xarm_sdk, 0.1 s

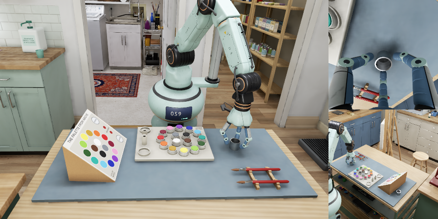R 433 183 47, 0 0 -100, 1 100 0, 52, tips 0 -34 147, 30 17 147, -30 17 147. Base. Camera 1213 -171 591, -89 7 -45, 6 100 3
arm.set_servo_cartesian([433.2, 183.4, 46.5, -179.9, 0.3, 179.2])
arm.set_gripper_position(311)
arm.move_thumb(0.0, -33.7, 146.7)
arm.move_index(29.5, 16.7, 146.7)
arm.move_middle(-29.8, 17.3, 146.8)
base.move(0.0, 0.0, 0.0)

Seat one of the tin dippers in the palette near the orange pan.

arm.set_servo_cartesian([433.2, 183.4, 43.5, -180.0, 0.3, 179.2])
arm.set_gripper_position(253)
arm.move_thumb(0.0, -28.7, 145.7)
arm.move_index(22.5, 12.7, 144.7)
arm.move_middle(-22.8, 13.3, 144.8)
base.move(-0.1, 0.1, 0.0)
